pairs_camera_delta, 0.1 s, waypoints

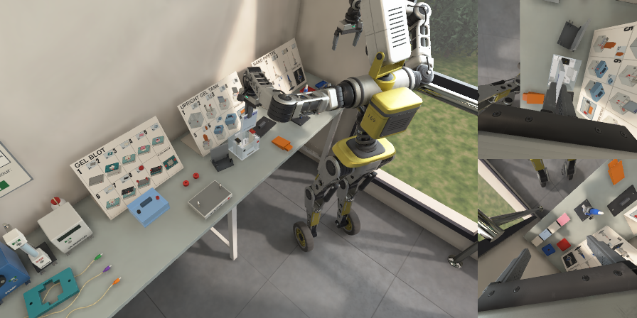R 533 -574 1468, 0 66 75, -94 25 -22, 110. L 44 -210 1371, -8 70 70, -66 -57 49, 7. Base. Camera 1163, 0 -66 -75

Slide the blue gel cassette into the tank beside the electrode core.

R: position x=+0 y=-1 z=+0 | L: position x=+0 y=+13 z=+15 rotation rx=+0.3 ry=+0.7 rz=+0.1 grip=-7 | base forward=+0 left=+0 turn_left=+0.0
